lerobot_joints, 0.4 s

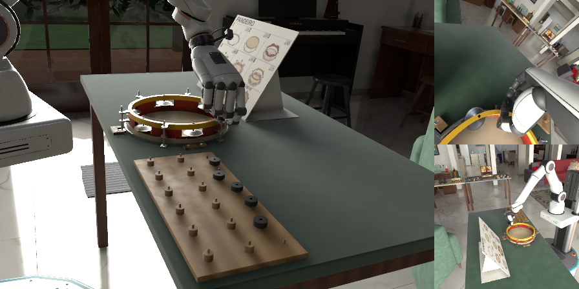R joints 2 26 113 -64 64 108, 558 -153 55, -1 1 -100, -8 -100 -1, 15, tips 25 41 154, 24 92 156, 9 62 104, -14 58 90, -30 56 81. Torso joints 489. Base. Camera -146 -936 426, 61 69 -38, 76 -64 6
{"j1.pos": 2.5, "j2.pos": 25.9, "j3.pos": 112.8, "j4.pos": -64.2, "j5.pos": 63.7, "j6.pos": 107.5, "grip.pos": 11, "thumb_x.pos": 24.9, "thumb_y.pos": 40.8, "thumb_z.pos": 154.4, "index_x.pos": 24.4, "index_y.pos": 92.1, "index_z.pos": 156.0, "middle_x.pos": 8.9, "middle_y.pos": 62.0, "middle_z.pos": 103.7, "ring_x.pos": -14.1, "ring_y.pos": 58.1, "ring_z.pos": 90.5, "little_x.pos": -30.4, "little_y.pos": 55.9, "little_z.pos": 81.1, "t1.pos": 489.0, "forward.pos": 0.0, "left.pos": 0.0, "turn_left.pos": 0.0}

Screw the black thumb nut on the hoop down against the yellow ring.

{"j1.pos": 10.1, "j2.pos": 15.4, "j3.pos": 129.5, "j4.pos": -85.8, "j5.pos": 25.6, "j6.pos": 103.9, "grip.pos": 10, "thumb_x.pos": 23.9, "thumb_y.pos": 41.8, "thumb_z.pos": 154.4, "index_x.pos": 24.0, "index_y.pos": 91.7, "index_z.pos": 155.9, "middle_x.pos": 8.9, "middle_y.pos": 62.1, "middle_z.pos": 104.9, "ring_x.pos": -14.1, "ring_y.pos": 57.0, "ring_z.pos": 94.1, "little_x.pos": -30.4, "little_y.pos": 55.9, "little_z.pos": 84.1, "t1.pos": 489.0, "forward.pos": 0.1, "left.pos": -0.1, "turn_left.pos": 0.0}
